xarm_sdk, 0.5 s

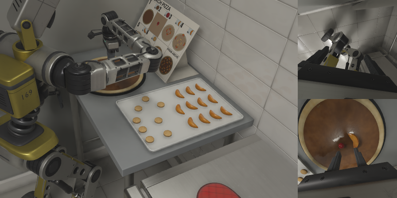R 424 -66 929, 0 0 -100, 63 78 0, 40. L 212 164 682, -6 -23 -97, 59 -79 16, 110. Base. Camera -603 -869 1722, 68 39 -62, 52 -85 4
right.set_servo_cartesian([424.4, -66.4, 929.0, 179.9, 0.0, 141.2])
right.set_gripper_position(310)
left.set_servo_cartesian([211.6, 163.7, 681.6, 170.8, 10.5, 34.9])
left.set_gripper_position(850)
base.move(0.0, 0.0, 0.0)

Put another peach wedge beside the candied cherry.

right.set_servo_cartesian([398.3, -213.8, 932.4, 180.0, 0.2, 107.0])
left.set_servo_cartesian([211.6, 163.7, 681.7, 170.8, 10.5, 34.9])
base.move(-0.2, 0.0, 0.0)
